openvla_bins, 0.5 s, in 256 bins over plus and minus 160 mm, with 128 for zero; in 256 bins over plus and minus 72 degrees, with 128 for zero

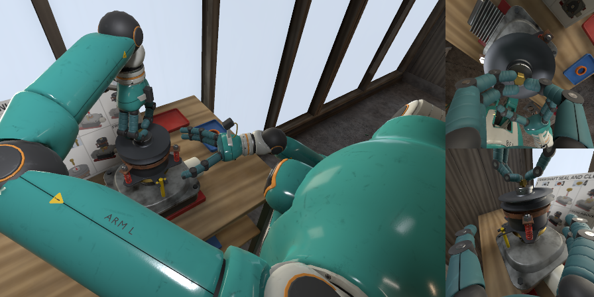R -97 9 655, -99 12 -7, -14 -64 75, 126, tips 0 -82 142, 12 80 143, -12 80 143. L -195 -38 613, -6 70 71, 27 -67 69, 8, tips 0 15 129, 12 -13 131, -12 -8 129. Base. Camera 708, 7 -70 -71

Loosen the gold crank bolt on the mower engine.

128 128 128 128 128 128 255 128 128 128 128 128 128 128 128 128 128 128 128 134 57 56 0 128 128 128 128 128 128 128 128 128 128 128 128
